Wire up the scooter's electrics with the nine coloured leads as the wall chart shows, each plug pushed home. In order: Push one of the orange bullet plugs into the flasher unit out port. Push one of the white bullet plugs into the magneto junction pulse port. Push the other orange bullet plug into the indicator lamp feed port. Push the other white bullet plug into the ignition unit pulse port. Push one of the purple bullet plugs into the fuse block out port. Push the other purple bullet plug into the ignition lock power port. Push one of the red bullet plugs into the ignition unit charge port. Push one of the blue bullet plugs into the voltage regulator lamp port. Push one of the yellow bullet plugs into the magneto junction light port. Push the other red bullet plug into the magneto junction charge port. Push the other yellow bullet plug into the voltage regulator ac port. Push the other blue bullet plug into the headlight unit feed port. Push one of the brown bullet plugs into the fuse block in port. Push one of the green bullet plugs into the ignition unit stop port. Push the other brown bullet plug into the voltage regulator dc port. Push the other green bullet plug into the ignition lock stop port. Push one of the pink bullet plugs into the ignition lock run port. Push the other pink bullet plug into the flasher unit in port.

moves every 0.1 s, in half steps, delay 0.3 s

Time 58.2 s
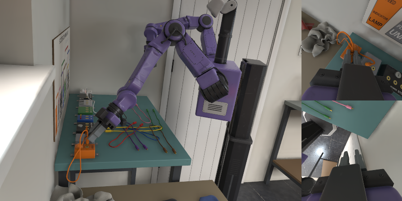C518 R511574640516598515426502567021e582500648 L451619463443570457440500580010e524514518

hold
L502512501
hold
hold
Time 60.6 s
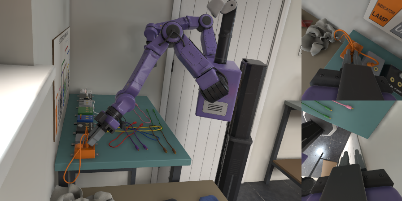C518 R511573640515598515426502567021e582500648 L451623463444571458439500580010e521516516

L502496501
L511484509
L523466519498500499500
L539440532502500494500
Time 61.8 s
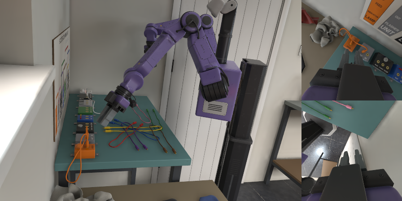C518 R511573640516598515426502567021e582500648 L461602471452580464440500580020e542503524

hold
hold
hold
hold
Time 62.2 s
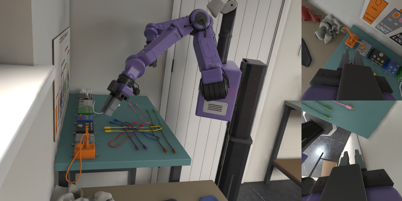C518 R511573640516598515426502567021e582500648 L464594473457584467440501580020e548501525

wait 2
Le503494487
Le503490477
Le505488468
hold
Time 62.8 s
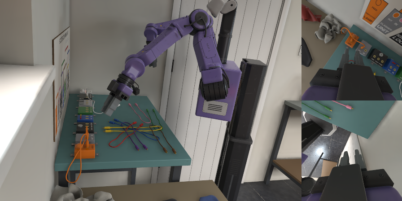C518 R511573640515598515426502567021e582500648 L464594473457584467440501580020e548501525

hold
hold
hold
hold
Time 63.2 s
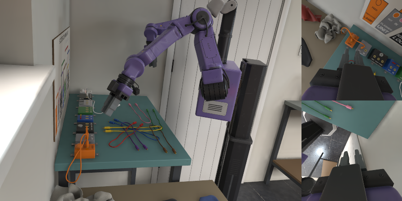C518 R511573639516598515426502567021e582500648 L464594473457584467440501580020e549499522

hold
B500500504
B500500516
B500500534
R498500496 L501500496 B500500551
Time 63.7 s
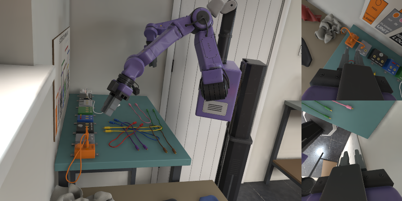C518 R511573640515598515426502567021e582500648 L464594473457584467440501580020e549499521

B500500563
L502500494 B500500569
L503500497 B500500571
L503498500500498500500 B500500566
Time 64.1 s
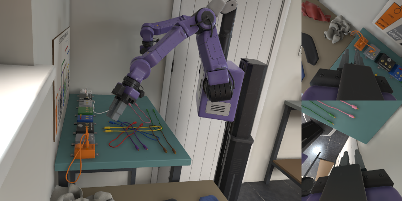C518 R502574630514598516419502559021e575500646 L473594459461584462432501573020e552499517

B500500557
B500500542
L499500502500500500500 B500500525
R500500503 L497500503
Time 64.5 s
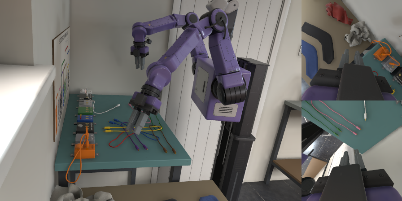C518 R490574608511598519409502542021e558500638 L495594435469584455419501558020e561499507

R501500506 L496500505
hold
hold
L500500500
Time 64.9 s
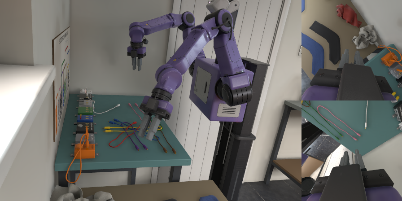C518 R487573601509598520407502536021e551500634 L503594429472584454415500553020e565499504

hold
hold
hold
R487518500503500500500
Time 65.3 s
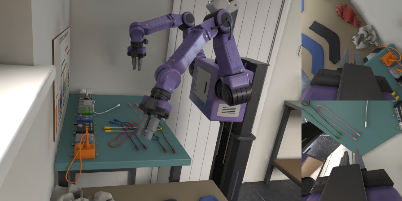C518 R487573601509598519407502537021e551500634 L502594429472584454415501553020e565499504

R473538496507500501500
R452564492518502497500
R436586490528502491500
R422600488536504488500
R418610487540504486500
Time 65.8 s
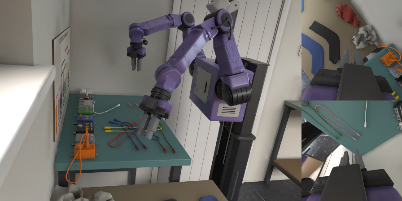C518 R486575602509597520407501537021e550501633 L502594429471584454415501553020e565499504

R415614488541504484500
R419616488541502484500
R424618492541502484500
R433620494541502484500
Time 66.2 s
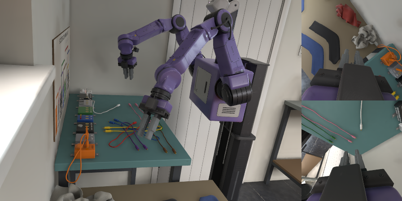C518 R475589600515592536408500539021e534507619 L502594429472584454415501553020e565499504

R449614500534502487500
R466604503527500489500
R482584509518500494500
R496562512
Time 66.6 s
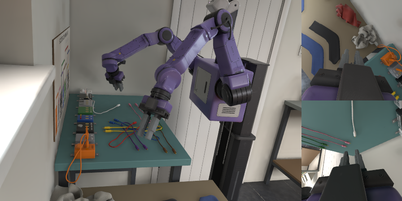C518 R463607599525580555409500541021e518526602 L502594429471584454415501553020e565499504

R500538510506500499500
hold
R500508503
hold
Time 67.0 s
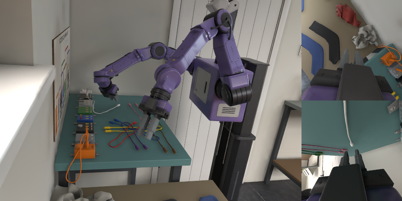C518 R459621600529571564409500541021e512544594 L502594429472584454415501553020e565499504

hold
hold
R509506520
R517516539
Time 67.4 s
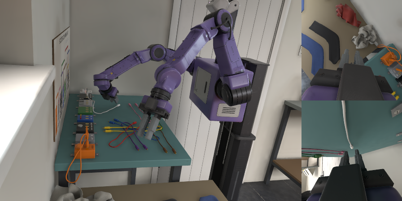C518 R459624600529571565409500541021e511546594 L502594429472584454415501553020e565499504

R524530550
R524540550e500484528
R518542535499500502500
R511536522
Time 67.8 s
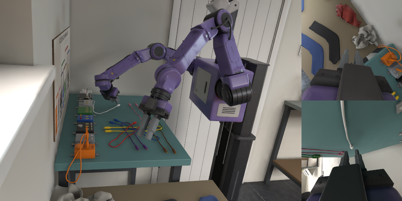C518 R461625604529571565409500541021e511544596 L502594429472584454415501553020e565499504

R505524509
hold
hold
R500502500
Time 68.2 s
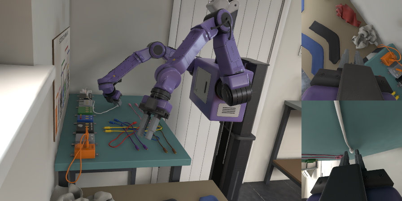C518 R463631609529571564409500541021e511543600 L502594429472584454415501553020e565499504

hold
hold
R500500500500500500479
hold
hold
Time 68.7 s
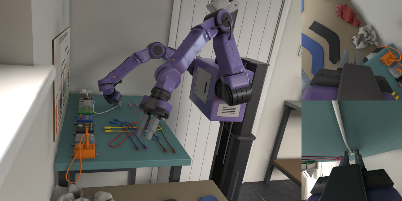C518 R463633609529571564409500541021e510544600 L502594429472584454415501553020e565499504

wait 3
R500476500
R500452500497500500500
R503424500493500502500
R507408501485502506500
